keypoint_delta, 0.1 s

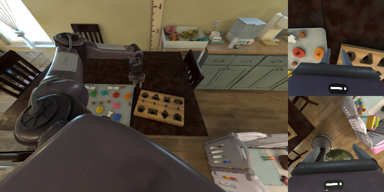R 549 370 4, 0 100 0, 82 0 -57, 110. L -51 583 504, 0 100 0, 99 0 -14, 36. Base. Head 35 55. Camera 670, 0 82 57, 100 0 0

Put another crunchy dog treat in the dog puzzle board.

R500500500500500500500500500 L451501518501500504500500496 B500500500 E499500
